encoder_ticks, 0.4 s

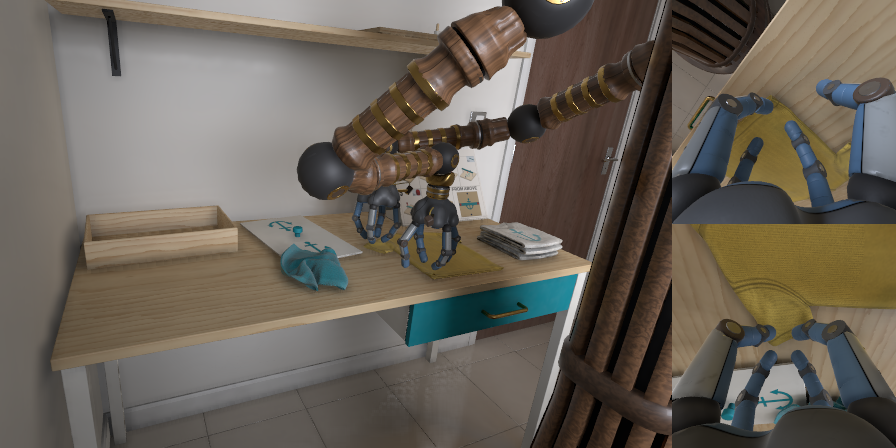R joints 3 60 -90 70 61 -80 -65, 650 144 46, 0 0 -100, -70 71 0, 39, tips 0 -30 179, 29 0 178, 0 29 178, -29 0 178. L joints 55 49 -116 121 42 -93 -16, 442 94 48, 0 0 -100, 1 100 0, 116, tips 0 72 179, 34 0 179, 0 -64 180, -15 0 179. Torso joints 488. Base. Camera -416 814 498, 85 -42 -32, -42 -90 7
2086,2730,1024,2845,2746,1138,1307,39,0,-30,179,29,0,178,0,29,178,-29,0,178,2672,2604,732,3425,2531,988,1862,116,0,72,179,34,0,179,0,-64,180,-15,0,179,488,0,0,2048

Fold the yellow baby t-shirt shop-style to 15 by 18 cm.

2084,2728,1023,2840,2744,1141,1305,39,0,-30,178,30,0,178,0,30,179,-29,0,178,2671,2603,730,3419,2529,993,1859,124,0,72,179,34,0,179,0,-72,179,-15,0,179,488,0,0,2048
